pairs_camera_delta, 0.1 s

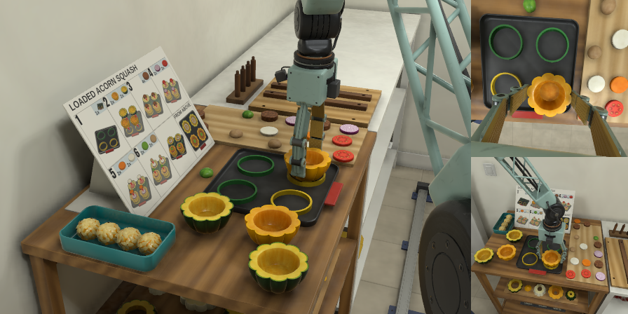R 174 1 1364, 0 88 48, 43 -43 79, 111. Base. Camera 713, 0 -88 -48

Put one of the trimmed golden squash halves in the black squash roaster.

position x=+0 y=+0 z=+0 rotation rx=+0.0 ry=+0.0 rz=+0.0 grip=+13 | base forward=+0 left=+0 turn_left=+0.0
